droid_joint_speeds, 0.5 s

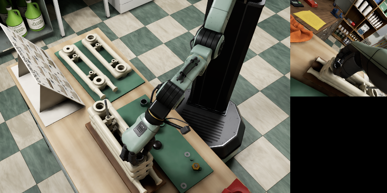R joints 6 35 72 -18 -74 25, 789 -124 171, -2 -3 -100, 84 -54 0, 26, tips 19 33 149, 31 77 150, 8 79 150, -14 52 68. Torso joints 792. Base. Camera 1227 77 1126, -56 -23 -79, -38 93 0

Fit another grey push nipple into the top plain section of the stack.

[-0.03, -0.05, 0.22, -0.01, -0.16, -0.03, 0.64, 0.000, -0.018, -0.001, 0.000, 0.021, -0.001, 0.000, 0.019, -0.001, 0.000, -0.005, 0.010, 0.000, 0.000, 0.000, 0.000]
